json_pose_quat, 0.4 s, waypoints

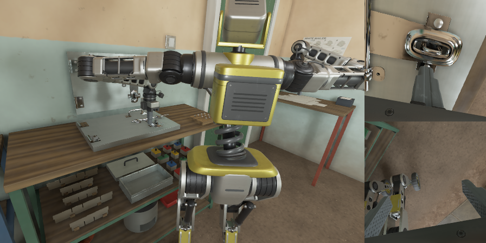R 292 -362 255, 0 0 -100, 0 -100 0, 110. L 301 335 50, 0 0 -100, -78 -62 0, 0. Base. Camera -603 198 415, 93 -4 -36, -2 -100 6
{"right": {"position": [0.292, -0.362, 0.255], "rotation": [0.000, 1.000, 0.001, 0.000], "gripper": 0.110}, "left": {"position": [0.301, 0.335, 0.050], "rotation": [0.002, 0.901, -0.434, 0.002], "gripper": 0.000}, "base": [0.000, 0.000, 0.000]}

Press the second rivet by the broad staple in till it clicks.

{"left": {"position": [0.301, 0.334, 0.032]}}
